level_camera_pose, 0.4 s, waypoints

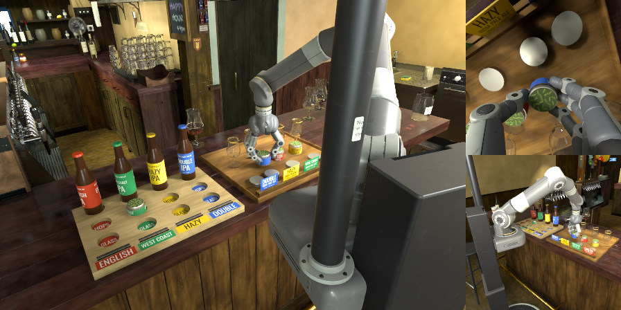R 100 560 1085, 0 100 0, -100 0 -3, 51, tips 0 -38 175, 30 20 178, 0 36 178, -30 20 178. Base. Camera 622, -2 46 89, 100 4 0
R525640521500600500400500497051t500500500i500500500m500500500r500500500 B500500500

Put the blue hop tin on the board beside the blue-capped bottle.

R522633515500600500401500487036t500526492i500486495m500485497r500486495
